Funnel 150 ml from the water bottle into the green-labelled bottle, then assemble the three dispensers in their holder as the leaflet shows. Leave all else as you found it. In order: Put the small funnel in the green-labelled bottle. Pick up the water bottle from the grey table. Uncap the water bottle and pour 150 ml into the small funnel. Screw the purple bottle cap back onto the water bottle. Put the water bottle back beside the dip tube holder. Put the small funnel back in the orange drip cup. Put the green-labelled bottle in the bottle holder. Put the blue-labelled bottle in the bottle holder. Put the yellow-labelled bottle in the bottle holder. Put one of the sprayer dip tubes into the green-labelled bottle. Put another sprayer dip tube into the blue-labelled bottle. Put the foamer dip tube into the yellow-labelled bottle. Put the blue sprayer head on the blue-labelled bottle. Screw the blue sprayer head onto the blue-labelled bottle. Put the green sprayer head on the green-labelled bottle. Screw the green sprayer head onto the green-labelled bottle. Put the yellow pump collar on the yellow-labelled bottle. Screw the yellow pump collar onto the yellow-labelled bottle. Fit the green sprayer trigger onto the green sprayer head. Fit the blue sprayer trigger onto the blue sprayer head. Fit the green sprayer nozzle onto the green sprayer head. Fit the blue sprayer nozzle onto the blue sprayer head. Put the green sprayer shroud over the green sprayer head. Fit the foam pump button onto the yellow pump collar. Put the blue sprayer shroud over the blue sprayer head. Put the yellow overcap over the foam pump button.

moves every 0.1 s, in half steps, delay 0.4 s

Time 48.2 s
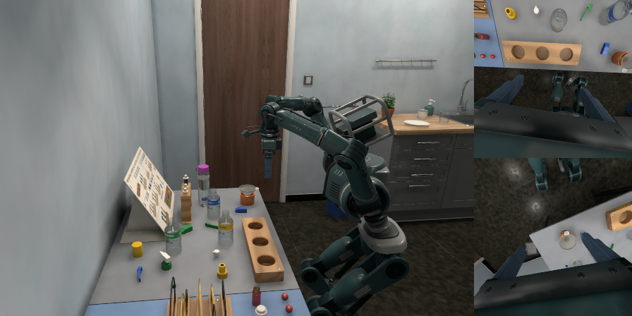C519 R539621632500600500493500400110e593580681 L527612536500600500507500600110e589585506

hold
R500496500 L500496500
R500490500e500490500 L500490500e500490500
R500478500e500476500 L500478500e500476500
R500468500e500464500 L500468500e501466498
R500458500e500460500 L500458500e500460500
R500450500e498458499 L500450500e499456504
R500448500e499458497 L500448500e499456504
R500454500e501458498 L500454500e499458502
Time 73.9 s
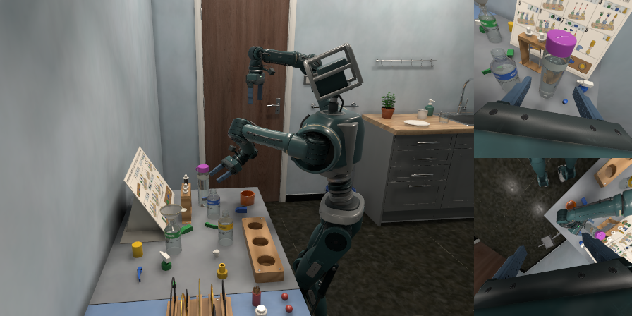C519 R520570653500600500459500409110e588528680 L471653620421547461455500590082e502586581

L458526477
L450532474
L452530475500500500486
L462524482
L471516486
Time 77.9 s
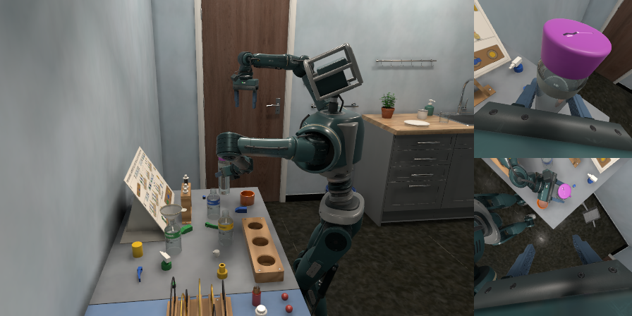C519 R507575645501600500412501548075e576530671 L479653634447547571580501560054e491587533

R475524483500578500500e477512485
R476524486500578500500e478512483
R477524487500576500500e478512486
R477526487500576500500e478514490
R476528486500578500500e478516490
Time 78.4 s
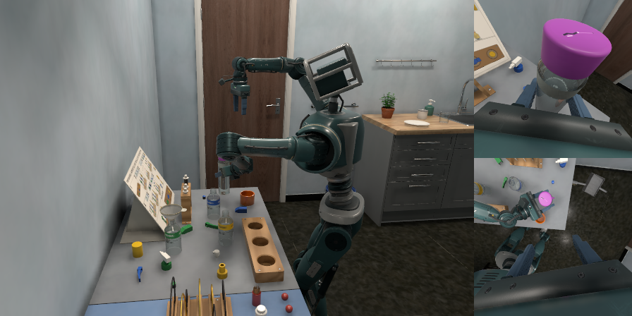C519 R501581641501600500465500594075e570532667 L479653634447547571580501560054e491587534

R476528486500578500500e476522493
R477528487500576500500e477520492
R477530487500576500500e478520493
R477532487499578502500e478518490
R477534487500578500500e478522493
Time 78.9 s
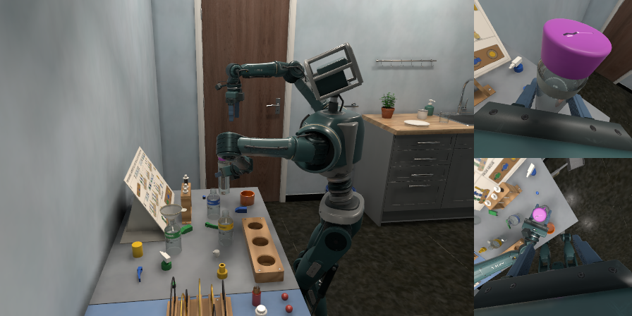C519 R494588638501600500536500593075e564536664 L479653634447547571580501560054e491587534

R478534490500578500500e478522490
R479538488500576500500e478524493
R481540489500576500500e479526496
R481542489500578500500e477528499
R482544491500578500500e479526496
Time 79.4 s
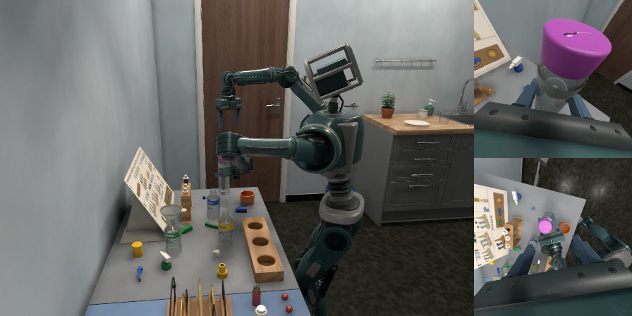C519 R488596635501600500588500547075e557542661 L479653634447547571580501560054e491587534

R484548492500578500500e481526499
R487552494500574500500e484524499
R492558497500560500500
R496558499500542500500
R498536499500522500500
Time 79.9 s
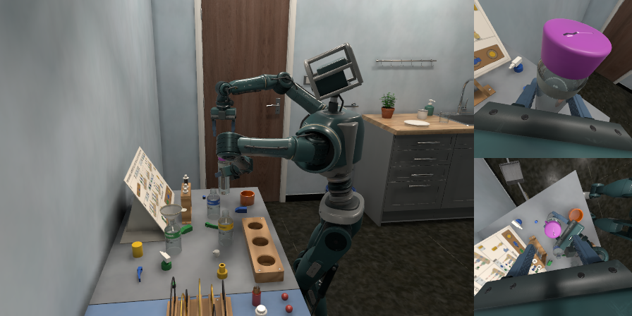C519 R482607632500600500597500478075e551549660 L479653634447547571580501560054e491587534

R501512498
hold
hold
hold
hold
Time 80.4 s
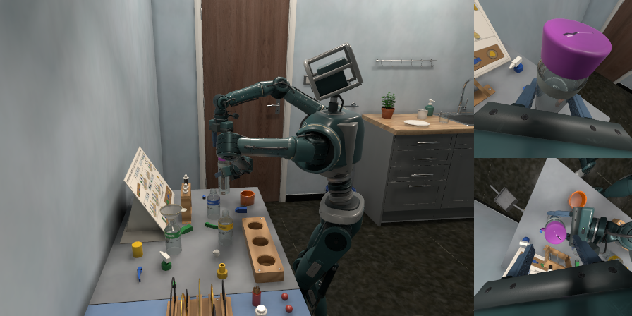C519 R480621631501600500576499436075e548554659 L479653634447547570580501560054e491587534

R504506501500488500500
R509510501500476500500
R512514501502472501500
R510514499501474503500
R506522499499484502500
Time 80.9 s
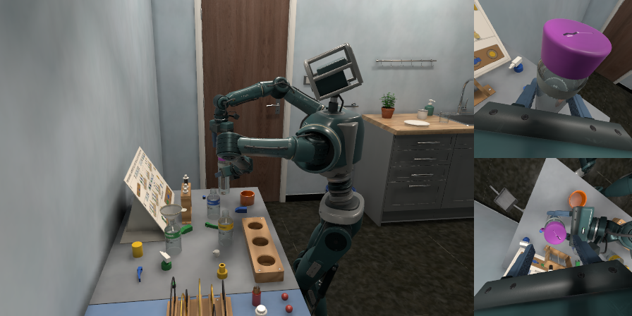C519 R480621631500600500576500435075e548553660 L479653634447547571580501560054e491587534

R502532501
R500534500
R500530500
R501524498
R500518500
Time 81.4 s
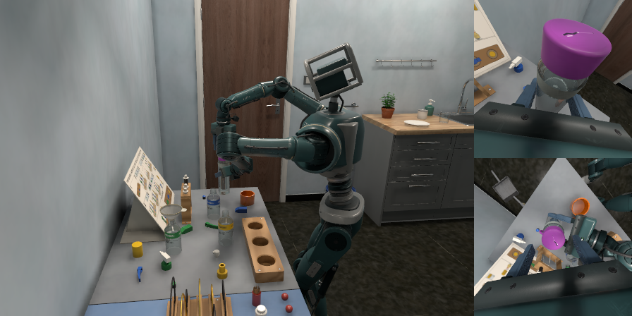C519 R482625631499600500588501452075e549554663 L479653634447547571580501560054e491587534

R500510500
hold
hold
R502500501500500500460
R502500501500500500460
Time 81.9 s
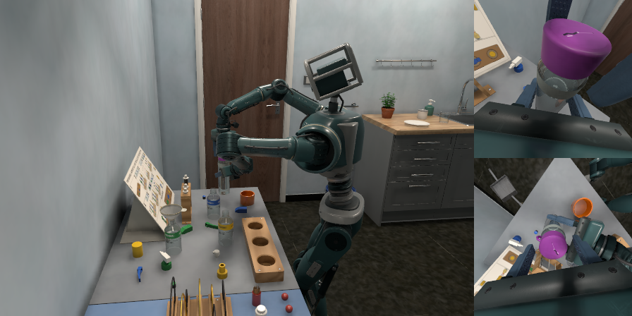C519 R482632631500600500588500452075e547557663 L479653634447547571580501560054e491587534

R500500500500500500460
R500500500500500500460
R501500498500500500460
R500500500500500500490
R500500500500492500490
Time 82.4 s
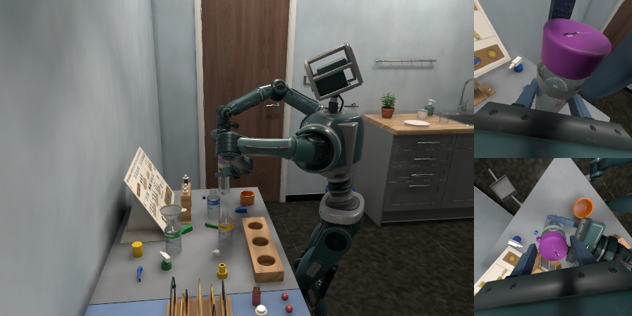C519 R482633631500600500588500452061e547557663 L479653634447547571580501560054e491587534

R500500500500456500490
R502500501502416501500 L502498501503504499500
R502498501502392501500
R500498500502388501500 L503498499
R500498500499390502500
